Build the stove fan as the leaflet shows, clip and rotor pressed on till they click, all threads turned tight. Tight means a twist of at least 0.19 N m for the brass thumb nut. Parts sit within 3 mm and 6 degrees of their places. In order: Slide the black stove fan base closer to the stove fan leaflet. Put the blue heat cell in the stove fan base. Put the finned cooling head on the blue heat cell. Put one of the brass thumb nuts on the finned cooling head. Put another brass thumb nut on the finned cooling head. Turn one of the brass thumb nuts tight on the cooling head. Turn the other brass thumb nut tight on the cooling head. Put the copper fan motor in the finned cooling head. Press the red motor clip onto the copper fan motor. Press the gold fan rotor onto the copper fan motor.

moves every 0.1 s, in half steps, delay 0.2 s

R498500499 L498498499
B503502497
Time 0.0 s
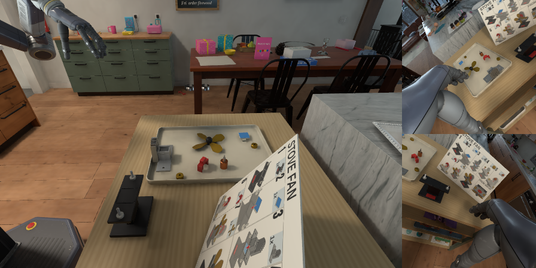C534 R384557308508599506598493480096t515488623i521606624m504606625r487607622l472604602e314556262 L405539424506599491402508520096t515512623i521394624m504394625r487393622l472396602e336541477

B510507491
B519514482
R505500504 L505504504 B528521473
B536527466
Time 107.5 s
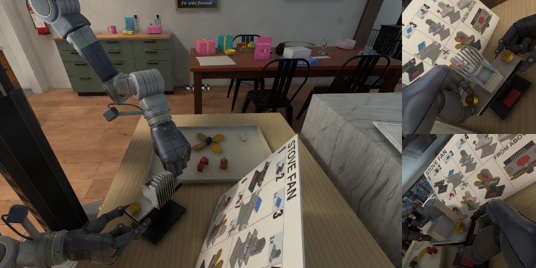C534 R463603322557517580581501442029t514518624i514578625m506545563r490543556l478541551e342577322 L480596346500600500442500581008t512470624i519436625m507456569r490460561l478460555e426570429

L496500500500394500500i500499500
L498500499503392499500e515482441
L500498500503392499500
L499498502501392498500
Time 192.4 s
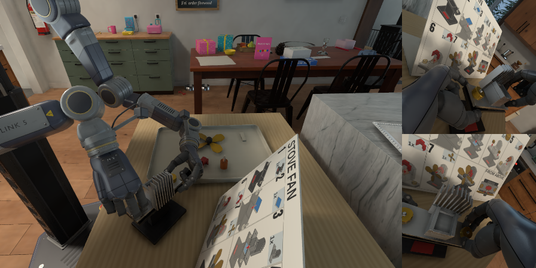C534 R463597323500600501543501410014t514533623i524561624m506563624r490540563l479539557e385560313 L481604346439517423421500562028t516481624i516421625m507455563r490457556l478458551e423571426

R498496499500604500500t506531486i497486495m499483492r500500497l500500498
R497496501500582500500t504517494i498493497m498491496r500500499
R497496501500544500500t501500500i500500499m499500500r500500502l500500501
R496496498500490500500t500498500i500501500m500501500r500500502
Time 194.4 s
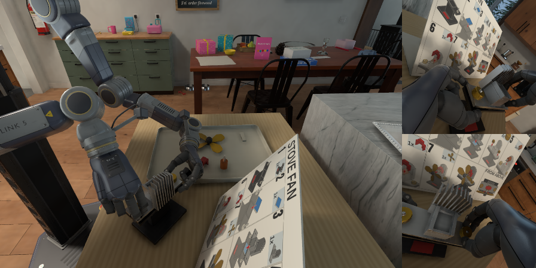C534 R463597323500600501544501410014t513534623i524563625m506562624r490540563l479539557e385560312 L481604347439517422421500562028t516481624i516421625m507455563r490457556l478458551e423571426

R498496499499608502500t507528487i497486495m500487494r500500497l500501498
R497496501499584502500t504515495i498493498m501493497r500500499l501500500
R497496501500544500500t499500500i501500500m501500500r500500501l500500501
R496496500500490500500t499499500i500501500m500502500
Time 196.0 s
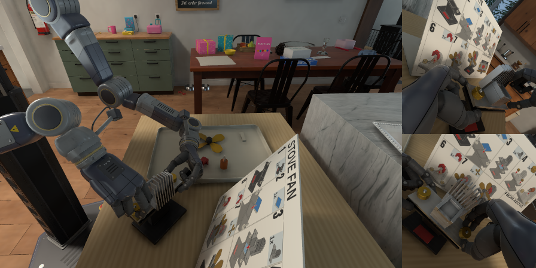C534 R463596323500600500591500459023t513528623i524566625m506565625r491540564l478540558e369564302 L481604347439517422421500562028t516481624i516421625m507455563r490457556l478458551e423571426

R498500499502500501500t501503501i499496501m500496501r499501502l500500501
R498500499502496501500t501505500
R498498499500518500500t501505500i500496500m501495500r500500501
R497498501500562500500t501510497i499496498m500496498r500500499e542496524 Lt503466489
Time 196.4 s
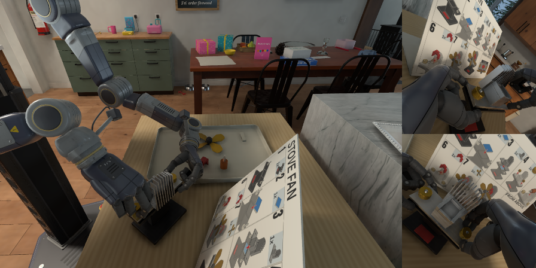C534 R463596323500600500591501459021t514528624i524565626m506564626r490540566l479539559e368564302 L481604347439517422421500562028t516481624i516421625m507455563r490457556l478458551e423571426

R498500504500594500500t502519494i499492497m500492496r500500497l500500497
R501498503498604499500t503521493i498491497m499491495
R501498503498604499500t504521492i498490496m499490495r500500497l501500497e585472552
R499498502500604500500t504522492i498489496r500500497l501501498
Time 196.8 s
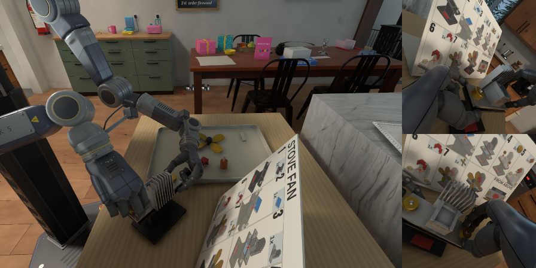C534 R463597323499600501568501427016t514531624i524563625m506562625r490540565l479540559e376563307 L481604346439517422421500562028t516481624i516421625m507455563r490457556l478458551e423571426

R500496500500606500500l501501498
R500496500500606500500t504523491i499488496m500490495r500500497l500500498
R497496501500582500500t502512496i499494498m500495498r500500499l500500499
R497496501500544500500t501500500i499500500m500499500r500500501l500500501
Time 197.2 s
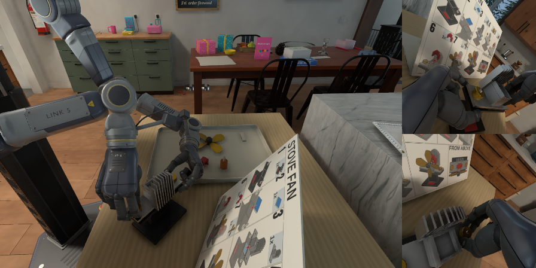C534 R464597323500600501494501400015t514532624i523563625m505561624r490540561l479540555e393557320 L481604347439517422421500562028t516481624i516421625m507455563r490457556l478458551e423571426

R497496501500492500500t500498500i499502500m500501500
R496496498500436500500t500497500i500503500m500503500e465526460
R496498498500404500500
R494500500500396500500
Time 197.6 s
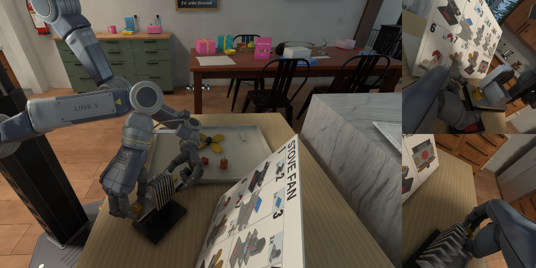C534 R464597323500600501462501408018t514531624i523564625m505563625r490540561l479540555e400552326 L482604347439517422421500561028t516481624i516421625m507455563r490457556l478458551e423571426

R496500500498396499500i500499500e425534441
R496500500498396499500i500499500r500500501
R496500500500396500500e422520447
R496498500500396500500t501499500i500501500m500501500r500500502l500500502
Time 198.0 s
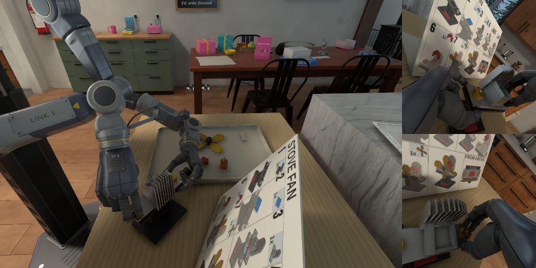C534 R464596323500600500546500411022t514529624i523566625m505565625r490540562l479540555e380562310 L481604347439517422421500561028t516481624i516421625m507455563r490457556l478458551e423571426

R496498498500418500500t501503500i500496500m501496500r500500504l500499504
R498498499501458498500
R500500500500510500500
R499500502502564501500t501507498i500497499m500497499e542494524
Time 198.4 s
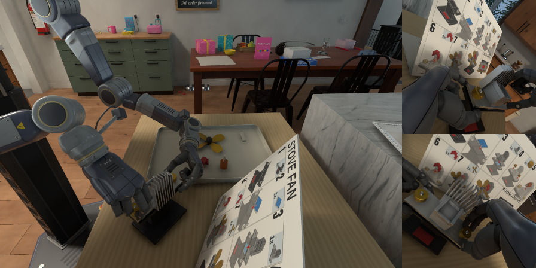C534 R463596323500600500591500459019t515529624i523564625m506563625r490540565l478540558e368564302 L481604347439517422421500562028t516481624i516421625m507455563r490457556l478458551e423571426

R499500502500594500500t503526491i498489496m499489495r500500497l501500498
R499500502500604500500t507540480i497482492m499482490
R499498502500606500500t507537482r500500497l501500497e587472552
R500498500500606500500t507535483i498482493m499483491r500500497
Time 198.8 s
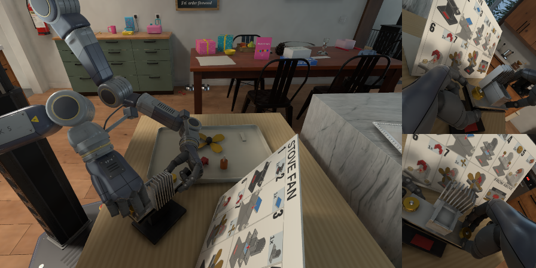C534 R463597323500600501568501427016t514531624i524562625m506562625r490540566l479539559e376563307 L481604347439517423421500562028t516481624i516421625m507455563r490457556l478458551e423571426

R500496500500606500500t506532485i498483494m498484492r500500497l501500498
R500496500500606500500t506529487i497485495m499485493r500500497l500500498
R499498502499584502500t503515495i498493498m500493497r500500499l500500499
R497498501499546502500t500499500i499500500m501500500r500500502l500500501
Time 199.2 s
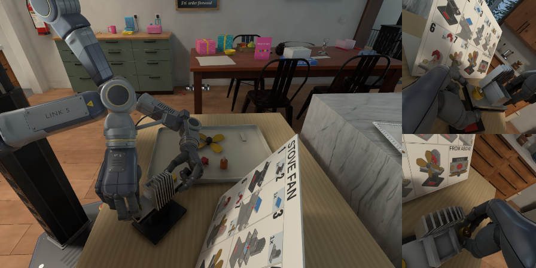C534 R464597323500600501485501401014t513533623i525562625m505561624r490540561l479539555e397554323 L481604347439517422421500561028t516481624i516421625m507455563r490457556l478458551e423571426

R496498500500492500500t500498500i500501500m500501500r500500502
R496498498500438500500t500498500i500502500m501502500e463528459
R496498500500406500500t500498500i500503500m501503500
R496498500500396500500
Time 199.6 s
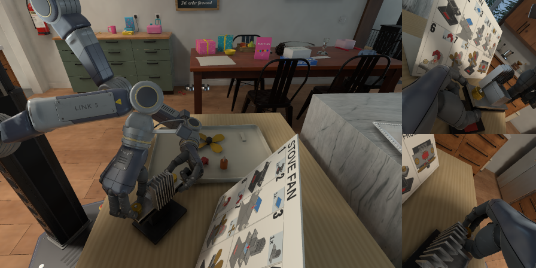C534 R464597323500600500462500407018t514531624i524564625m506563625r490540562l479539556e399552326 L482604347439517422421500561028t516481624i516421625m507455563r490457556l478458551e423571426

R496498500500396500500m500502500e423534441
R496500500500396500500i500498500
R496500500500396500500t500498500i500499500r500500502l500500502e420522448
R496498498501396498500t501498500
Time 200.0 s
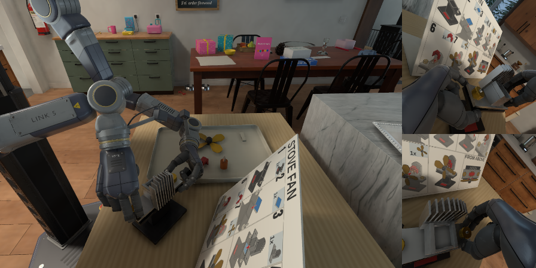C534 R463596323499600500546501411022t514529624i524566625m507566625r490540562l479539556e380562310 L481604347439517422421500561028t516481624i516421625m507455563r490457556l478458551e423571426

R496498498501418498500t501503501i500496500m499496500r500501503l500500503
R498498499501458498500t501503501
R499500502500510500500t501504500m500496500
R499500502499564502500t501506498i499497499m500498499e543494522
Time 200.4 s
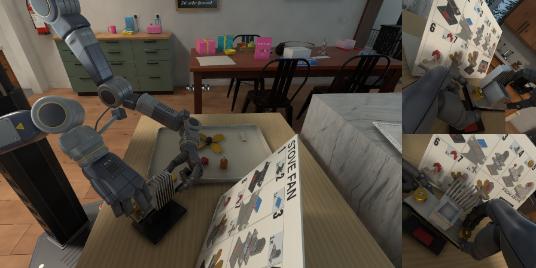C534 R463596323500600500591500459020t514529624i524564626m506564625r490540565l479539559e368565303 L481604347439517422421500562028t516481624i516421625m507455563r490457556l478458551e423571426

R499500502500594500500t503519494i498491497m500493497r500500498l500500498
R500498500500604500500t504529488i498486495m499487494r500500497
R500498500500606500500t504529488m499486494l501500497e586470550
R500498500498606499500i498486495m499485493r499500497
